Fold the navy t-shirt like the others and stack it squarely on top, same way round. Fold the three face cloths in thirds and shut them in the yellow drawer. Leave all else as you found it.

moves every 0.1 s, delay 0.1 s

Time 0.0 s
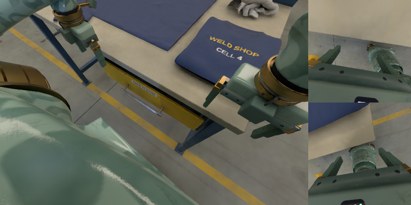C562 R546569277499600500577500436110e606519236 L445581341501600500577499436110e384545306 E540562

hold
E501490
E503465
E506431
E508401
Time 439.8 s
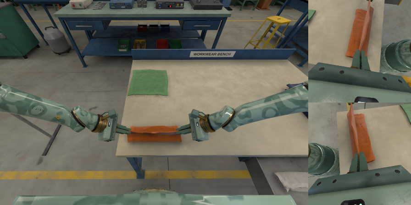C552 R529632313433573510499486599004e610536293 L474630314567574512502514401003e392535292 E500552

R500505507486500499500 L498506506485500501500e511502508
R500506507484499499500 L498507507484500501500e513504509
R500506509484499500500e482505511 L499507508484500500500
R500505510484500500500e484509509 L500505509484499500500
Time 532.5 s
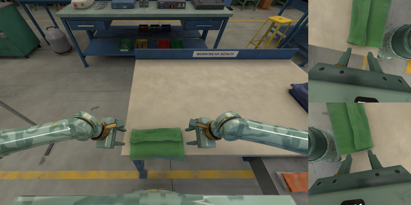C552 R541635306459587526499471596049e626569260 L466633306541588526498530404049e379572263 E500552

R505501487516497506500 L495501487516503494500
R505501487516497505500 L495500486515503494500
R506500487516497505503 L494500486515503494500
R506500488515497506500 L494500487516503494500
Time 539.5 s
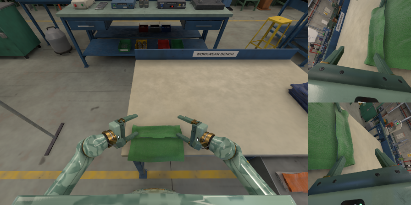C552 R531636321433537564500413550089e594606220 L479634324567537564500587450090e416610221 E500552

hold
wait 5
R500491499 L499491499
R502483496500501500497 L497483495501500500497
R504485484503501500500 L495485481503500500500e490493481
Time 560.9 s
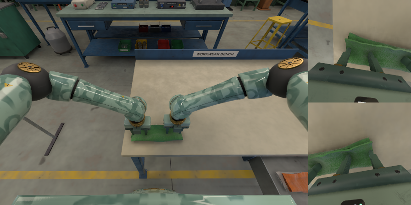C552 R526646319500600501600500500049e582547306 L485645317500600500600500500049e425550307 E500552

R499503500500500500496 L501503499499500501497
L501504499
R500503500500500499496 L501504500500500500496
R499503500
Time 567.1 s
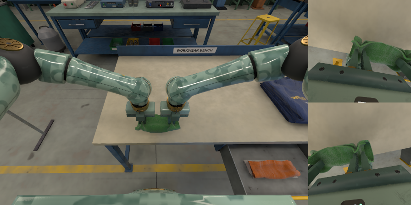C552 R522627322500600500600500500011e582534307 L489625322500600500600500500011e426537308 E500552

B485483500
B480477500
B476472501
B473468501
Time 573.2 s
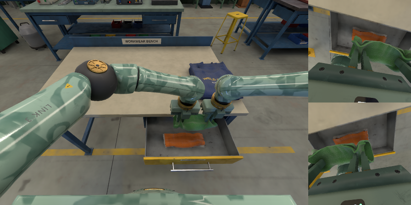C552 R566628325500600500600500502011e616536288 L533627324500600500600500501011e468546303 E500552

R500513499e505522498 L500513500e496520504
R500519499e505528499 L500519500e495527505
R500524500e504530500 L500523500e496530505
R500526500e503532501 L500526500e497531504
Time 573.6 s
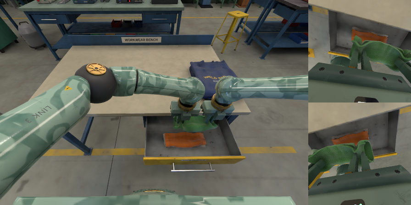C552 R566628323500600500600500502011e618541285 L533627322500600499600500501011e467551303 E500552

R500523500e503529501 L500524499e498527505
R499520500e504526501 L500520499e497523506
R500519499e504525501 L500519500e497523506
R500518499e504524501 L500518500e497522507
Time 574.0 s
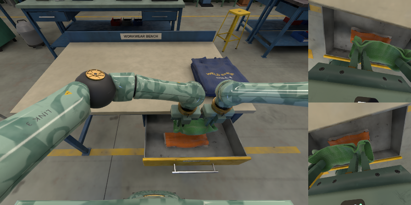C552 R566630320500600500600500502011e619544283 L533628319500600500600500501011e466554302 E500552

R500520500e503526502 L500520499e497523507
R500520500e503526502 L500521500e498523507
R500521499e504526502 L500521500e498524507
R499520500e504527502 L500520499e497523508
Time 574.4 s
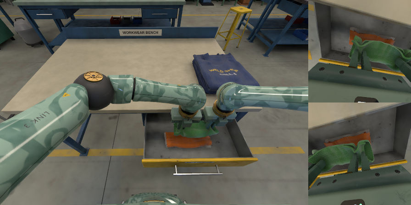C552 R566630317500600499600500502011e621545280 L533628316500600500600500502011e465553301 E500552

R500521499e504529502 L500521499e497524508
R500520500e504528501 L500520500e497523508
R500517500e505526501 L500516500e497520509
R500510499e505522500 L500510499e497515509
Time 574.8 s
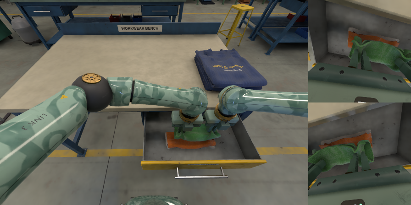C552 R566629312500600500600500502011e623548276 L533627311500600500600500501011e464554301 E500552

R500504499e504514498
Re501506498
R499499499
R500500500501500500500
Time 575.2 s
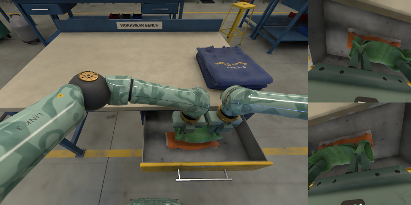C552 R566627310500600500600500502011e624548274 L533625309500600500600500501011e464552300 E500552

R500501500
hold
hold
R500508499 L500508500
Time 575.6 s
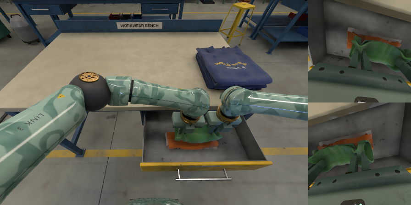C552 R566627310500600500600500501011e624548273 L533625309500600500600500501011e464553300 E500552

R500516500 L500516500501500500500
R501520501 L500519500
R500518500 L500517500
R500511500 L500511500
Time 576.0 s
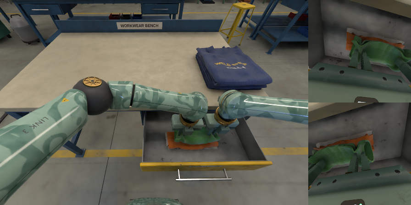C552 R566634310500600500600500502011e623552274 L533632309500600500600500502011e465557299 E500552

hold
hold
R500499499
hold
hold
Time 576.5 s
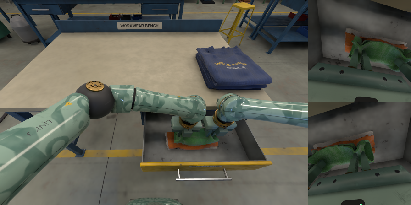C552 R566636310500600500600500502011e623553274 L533634309500600500600500502011e465558299 E500552

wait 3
R500508500 L500508499
R500516500 L500516499
R500519500 L501519500500500499500
R499518501 L500518500
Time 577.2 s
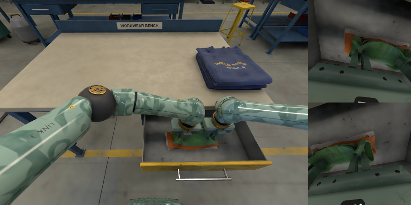C552 R566641310500600500600500502011e621556274 L533640309500600500600500502011e466562297 E500552

R500511500 L500511499
R500503500
hold
hold
hold
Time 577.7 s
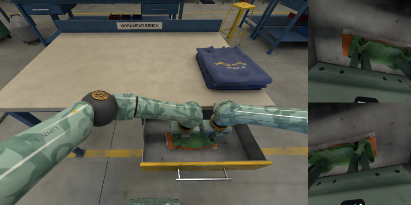C552 R566644311500600500600500502011e621557275 L533643309501600500600499502011e466564296 E500552

hold
hold
R499499500
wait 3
R500501499 L500501500
R500503499 L500503500
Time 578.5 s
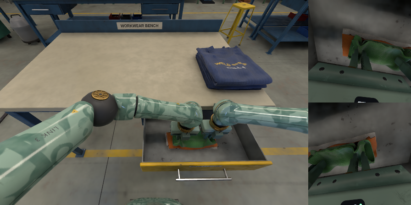C552 R566644311500600500600500502011e620557275 L533643309501600500600499502011e466564296 E500552

R499505500 L500504500
R499505500 L500505500
R500504500 L500505500
R501504500500500501500 L500505500
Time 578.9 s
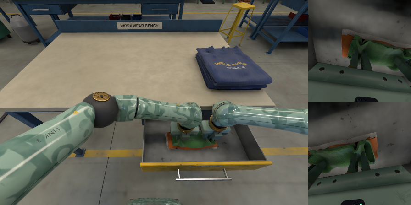C552 R566646311500600500600500502011e620558275 L533645310501600500600499502011e467565295 E500552

R500505500 L500505500
R500505500 L500505500
R500505500 L500505500
R500506500 L500505500
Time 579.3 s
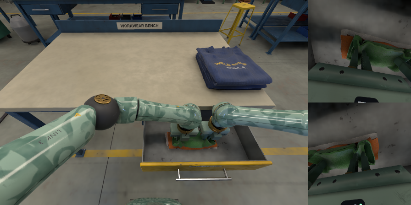C552 R566648311499600500600501502011e620559275 L533647310501600500600499502010e467566295 E500552

R500506500 L500505500
R500499500 L500499500
hold
hold
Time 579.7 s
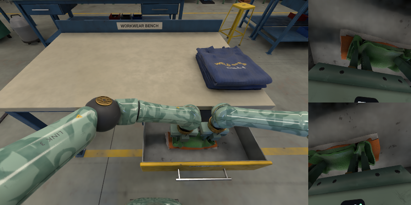C552 R566649311499600500600501502011e619560275 L534647310501600501600499502010e467566295 E500552

hold
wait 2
R502501499500500500510 L499501500499500500510
R504501499500500500513 L497501500499500501513
R505501500 L496501500
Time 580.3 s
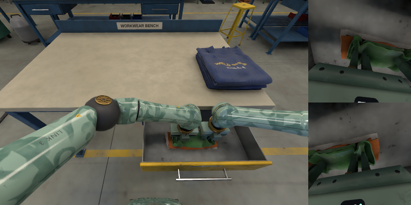C552 R566649311499600500600501502023e620560275 L533647310500600499600500502010e467566295 E500552

R504500500499500500506 L496500500500500500519
R504500500 L495501500
R504500500500500499506 L496501500500500500506
R505501500 L495501500
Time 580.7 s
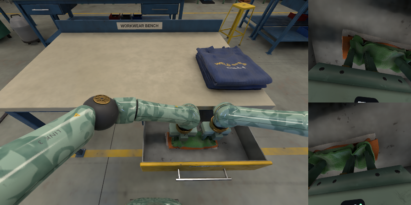C552 R568649311499600499600501502035e620559274 L532647310500600499600500502035e466566295 E500552

R504501500500500500506 L495500500500499500506
R504500500 L495501500
R504500500500500500507 L496501500500500500507
R504500500 L496501500
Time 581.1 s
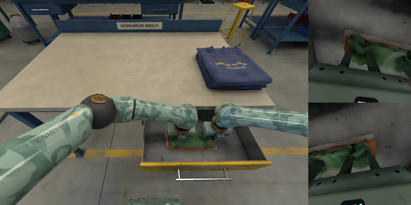C552 R569649311499600499600501502048e621559273 L530647310501600500600499502048e464566296 E500552

R504500500500500499506 L496500500500500501506
R504500500 L495500500
R504500500500500500506 L495501499500500500506
R504500500 L495501500
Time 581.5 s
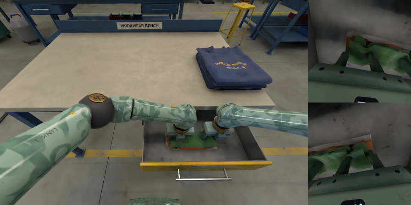C552 R571649311500600499600500502061e622559272 L529647310500600500600500502061e462566296 E500552

R503500500 L496500500
hold
hold
R501500499
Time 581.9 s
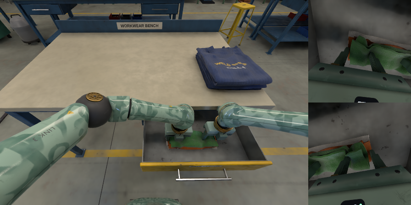C552 R572649311499600499600501502061e622558272 L528647310501600500600499502061e461566297 E500552

hold
hold
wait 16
R501494500 L499494499
R501487500501500499500 L498487499500500501500
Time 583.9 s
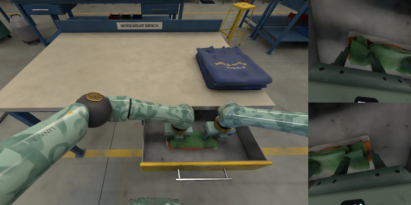C552 R572649311499600499600501502061e623558272 L528647310501600500600499502061e461566297 E500552

R501484500 L498484500
R501483499500501499500 L499483500
R503479499 L498479499
R503475498 L497475498
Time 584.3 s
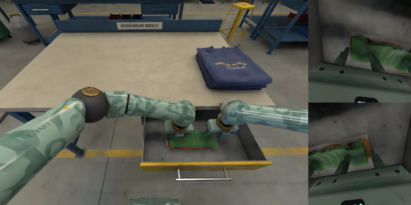C552 R573641311500600500600500501060e625554270 L527640310500600500600500502060e459561299 E500552

R503473498 L497473498
R503475498 L496475498500500501500
R502485499 L498485498
hold
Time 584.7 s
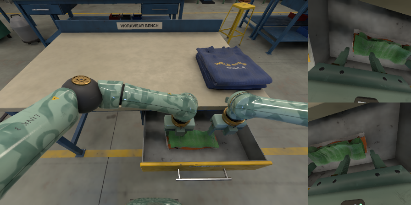C552 R574632310500600500600500501060e627550268 L526630309500600500600500502060e457555302 E500552

R500500499 L500499500
hold
hold
hold
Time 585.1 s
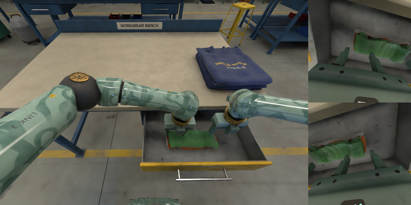C552 R574630310500600500600500501060e627550268 L525629309499600500600501502060e457554302 E500552

R500504501500500500480 L499505500500500500480
R500509502500499500460 L497511500501500499460
R501511502 L496513500
R501510502501500500480 L496513500500500500480
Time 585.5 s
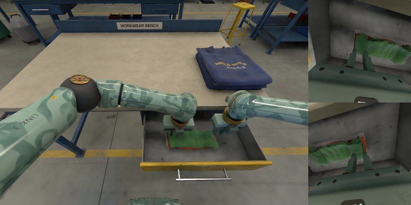C552 R574634311500600500600500502020e627551269 L524632309500600500600500502020e456557301 E500552

R500510502 L497512500500500500500
R500511502500500500500 L497512501
R500515502 L497516501
R500519501 L498519500
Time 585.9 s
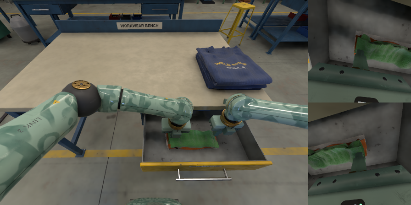C552 R575639312500600500600500502000e625554270 L523639310500600500600500502000e455560300 E500552

R500521501 L499520500
R500519500 L499518500
R500511500 L499511499
hold
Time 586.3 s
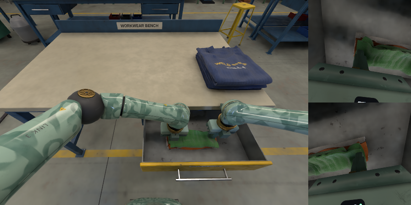C552 R575647312501600500600499502000e623558271 L523646310500600500600500502000e456565298 E500552

hold
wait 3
R500500500 L500500500
L500501500
hold
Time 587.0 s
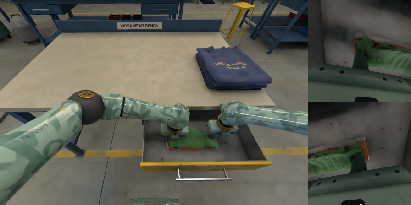C552 R575647312500600500600500502000e623558271 L523646310500600501600500502000e456565298 E500552

R499501499 L500501500
L500501500
R500500500 L500502499
L500502499
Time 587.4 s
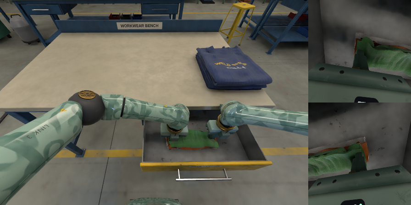C552 R575647312500600500600499502000e623558271 L523647310500600500600500502000e456566298 E500552

R500500500
R501501499 L500501500
R502501499 L499502500
R503500500 L498501499
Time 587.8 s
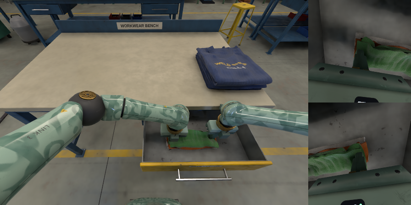C552 R575647312500600500600500502000e623558271 L523647310500600501600500502000e456566298 E500552

R503500500 L498500499
R504500500 L498501500
R504500500 L498501500
R503501500 L498501500
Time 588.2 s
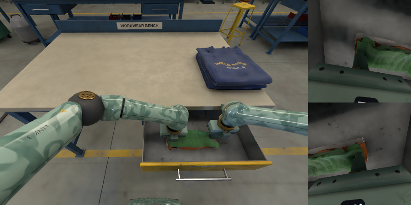C552 R576648312500600500600500502000e624558270 L522648310500600501600500502000e455566298 E500552

R503501500 L498501500
R504500500 L497501500
R504500499
R503500499 L498500500
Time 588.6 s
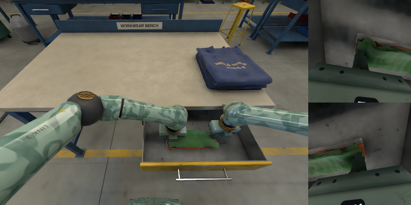C552 R578648312500600500600500502000e625558269 L521648310500600500600500502000e455566298 E500552

R503501500 L498501499
R503501500
L499501500
hold
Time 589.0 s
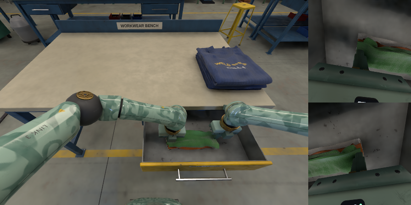C552 R579648312500600500600500502000e625558269 L521648310500600501600500502000e454566298 E500552

hold
R499493500 L499494500
R500487500 L500488500
R500484499 L500485500
